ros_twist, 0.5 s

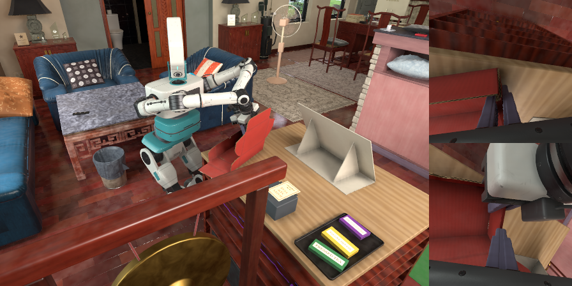R 561 103 949, 11 41 -90, -2 91 42, 0. L 518 108 884, 46 0 -89, -1 100 0, 9. Base. Camera 1247 -995 1680, -57 63 -53, 74 67 0

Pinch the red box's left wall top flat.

right_twist: {linear: {x: 0.000, y: 0.001, z: -0.026}, angular: {x: 0.00, y: 0.00, z: 0.00}}
right_gripper: {position: 0.002}
left_twist: {linear: {x: 0.001, y: 0.000, z: -0.001}, angular: {x: 0.00, y: 0.01, z: 0.00}}
left_gripper: {position: 0.019}
cmd_vel: {linear: {x: 0.000, y: 0.000}, angular: {z: 0.000}}
